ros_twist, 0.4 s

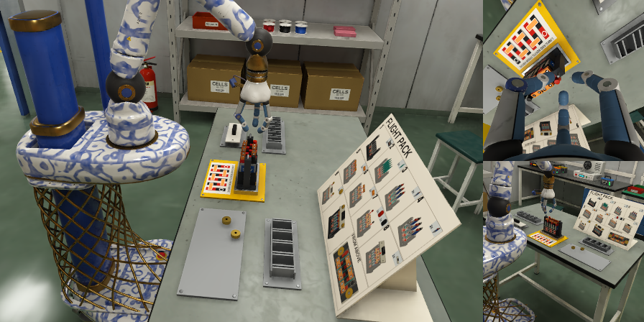R 440 8 154, 0 0 -100, 93 38 0, 33, tips 0 -25 147, 21 12 146, -21 12 146. Base. Camera 439 -1007 658, -3 85 -53, 100 6 4

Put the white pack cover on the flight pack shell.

twist: {linear: {x: -0.060, y: 0.195, z: -0.041}, angular: {x: 0.01, y: 0.01, z: -0.37}}
gripper: {position: 0.034}
thumb: {thumb_x: 0.000, thumb_y: 0.000, thumb_z: 0.000}
index: {index_x: 0.000, index_y: 0.000, index_z: 0.000}
middle: {middle_x: 0.000, middle_y: 0.000, middle_z: 0.000}
cmd_vel: {linear: {x: 0.000, y: 0.000}, angular: {z: 0.000}}
